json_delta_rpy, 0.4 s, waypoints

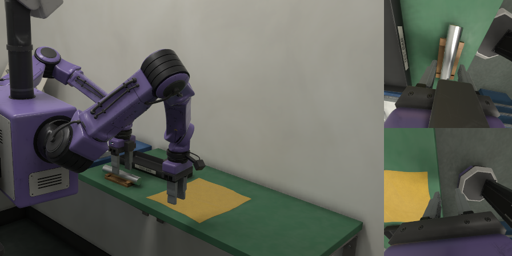R 424 -219 97, 1 0 -100, -96 -29 -1, 36. L 474 168 51, 0 0 -100, -98 -22 0, 54. Base. Camera -436 -1267 724, 63 72 -29, 76 -64 5

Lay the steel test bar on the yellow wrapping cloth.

{"right": {"position": {"x": 0.1, "y": 0.6, "z": -0.2}}, "left": {"position": {"x": -0.6, "y": 0.1, "z": -26.1}, "rotation": {"roll": -0.1, "pitch": -0.2, "yaw": 0.5}}}
